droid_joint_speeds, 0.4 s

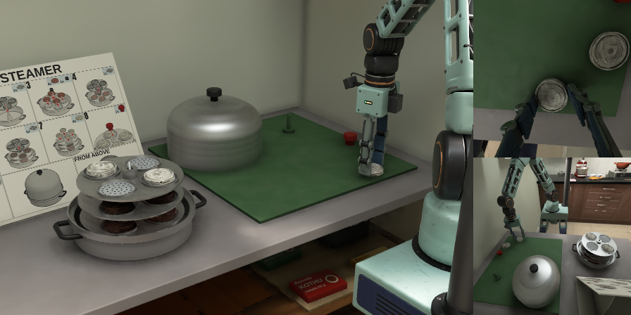R joints 43 26 17 109 -10 46 -40, 430 -223 36, 0 1 -100, 32 -95 -1, 53. Torso joints 212. Base. Camera -507 824 636, 75 -54 -40, -58 -81 0

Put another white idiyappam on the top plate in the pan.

[-0.14, -0.34, 0.06, 0.10, 0.13, 0.21, 0.27, 0.63, 0.000, 0.000, 0.000, 0.000]
